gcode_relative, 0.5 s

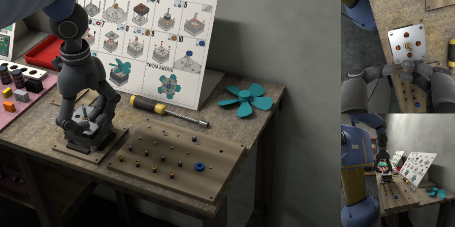R 630 -49 78, -1 -1 -100, 75 67 -1, 12, tips 0 -18 159, 15 16 160, -15 16 160. Camera 787 -917 766, 2 79 -62, 99 -9 -7

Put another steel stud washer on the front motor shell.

G91 G1 X81.7 Y-7.7 Z-2.5 A-0.3 B0.0 C-13.0 S11.8
